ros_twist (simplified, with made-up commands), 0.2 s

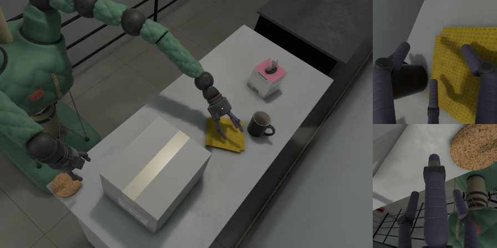R 602 -169 109, 4 31 -95, -13 -94 -31, 67. L 905 370 58, 84 -6 -55, -34 -84 -42, 79. Camera 1076 -389 1124, -26 50 -83, 77 63 14

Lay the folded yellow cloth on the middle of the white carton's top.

right_twist: {linear: {x: 0.000, y: 0.000, z: 0.000}, angular: {x: 0.00, y: 0.00, z: 0.00}}
right_gripper: {position: 0.067}
left_twist: {linear: {x: -0.001, y: 0.001, z: -0.003}, angular: {x: 0.00, y: 0.00, z: 0.00}}
left_gripper: {position: 0.079}
